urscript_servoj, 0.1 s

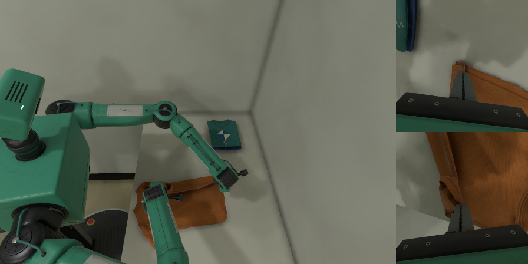R joints 96 34 -116 131 -109 41 -74, 397 -15 82, 3 48 -87, -8 -87 -48, 2. L joints 88 -3 -112 56 80 -93 55, 699 24 49, 11 48 -87, -7 -87 -49, 2. Torso joints 610. Base. Camera 428 -515 1018, 18 66 -73, 97 -22 4
servoj([1.6839, 0.5946, -2.0271, 2.2778, -1.8969, 0.7201, -1.2831]) # right
rq_move(249) # right
servoj([1.5369, -0.0492, -1.9467, 0.9858, 1.3919, -1.6201, 0.9622]) # left
rq_move(250) # left
set_torso([0.610])
set_base([0.000, 0.000, 0.0000])

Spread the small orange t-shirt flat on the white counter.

servoj([1.6233, 0.6466, -2.0519, 2.2766, -1.9805, 0.6736, -1.3053]) # right
rq_move(254) # right
servoj([1.5220, -0.0839, -1.9704, 0.9539, 1.3692, -1.6300, 0.9642]) # left
rq_move(255) # left
set_base([0.000, 0.000, 0.0004])
